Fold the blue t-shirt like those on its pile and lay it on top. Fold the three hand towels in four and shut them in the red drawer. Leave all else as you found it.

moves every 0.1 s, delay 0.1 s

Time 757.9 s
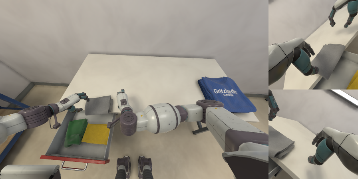C555 R477647328492588546482453586055t521520653i530596654m506596654e603620297 L408650322511596527457529414056t522480653i530404655m506404654e329546211 E500555

R461507482503501498500e452520502 L499505490509495499500e504514478
R463507483503501498500e455517500 L499506490508496499500e502507488
R466507484503500498500e459514498 L499506491508496499500e500497500
R465509483502500498500e460519491 L500507490508496499500e498493509
R463508482502500499500e460530473 L500507489509495498500e497492515
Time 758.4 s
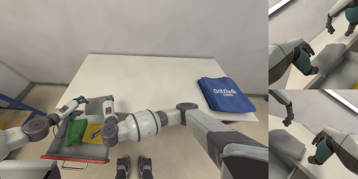C555 R458652319496586551481449584055t521520653i530596654m506596654e579630298 L408653318509590543466543417056t522480653i530404655m506404654e330550204 E500555

R467507482502500499500e466533463 L500507490508496498500e497493518
R475506486502500499500e475527465 L500506492506497499500e498496517
R485503492502500500500e486515478 L500503496504498500500e499498512
R495502497501500500500e495505491
hold
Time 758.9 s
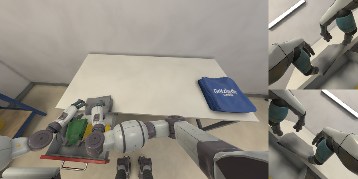C555 R444654312498584554481447583055t521520653i530596654m506596654e563643284 L408655314509584553471553420056t522480653i530404655m506404654e329547211 E500555

hold
R501504501501500501500e505503494 L500504500501500499500i500499500
R501508503502500503500t500496500i500503500m500504500e509507487 L500508499502500498500t500504500i500496500m500496500
R502513505504499504500i500504500e513509482 L502512499503501496500i500496500
R503516507505499504500t500496500e515506486 L503516499504501495500
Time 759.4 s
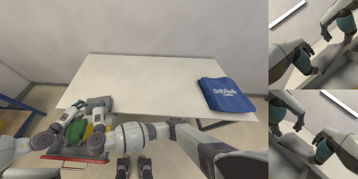C555 R445657313496583555482445581059t521518653i530598654m506598654e564645281 L408658314510583555472556422060t521482653i530402655m506402654e329547215 E500555

R504518507506499505500e515502493 L503518499505501495500
R503517507506499505500m500501500e513499498 L503517499504500495500
R502514505504499504500 L502514499503500496500e503510527
R502510503503499503500 L502510499503500497500e502509517
R501505501 L501506499
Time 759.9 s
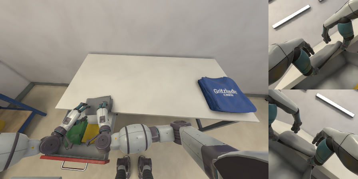C555 R446665317489577563485436576064t521515653i530600654m506601654e571646276 L410666314518577561477564427064t521484653i530400655m506400654e329551233 E500555

hold
L500500501500500500500
hold
hold
R500502501 L500502500
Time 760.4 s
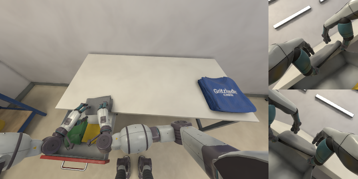C555 R446665317488576563485436575064t521515653i530600654m506601654e572646276 L410666314519576562477565427064t521484653i530400655m506400654e329552235 E500555

R500505503 L500505501
R500508504 L500508502
R500510505 L500510503e502508507
R500512503 L500511502
R501512501 L500511500
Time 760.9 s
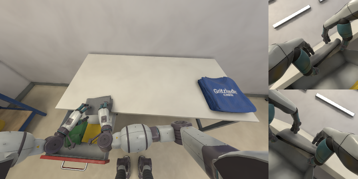C555 R446669319488576563485436575064t521515653i530600654m506601654e572646276 L410670315519576562477565427064t521484653i530400655m506400654e330555238 E500555

R501509500 L500509500
R500506501 L500507500e501506501
L500504500e500503498
hold
hold
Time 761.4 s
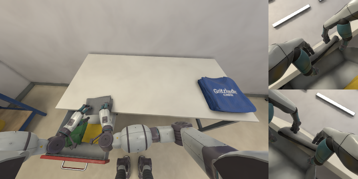C555 R446673320488576563485435575064t521515653i530600654m506601654e572647275 L410674315519576562477565427065t521484653i530399655m506399654e331558241 E500555

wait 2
Rm500499500
hold
L500502501
Li500501499
R500501500 L500502500
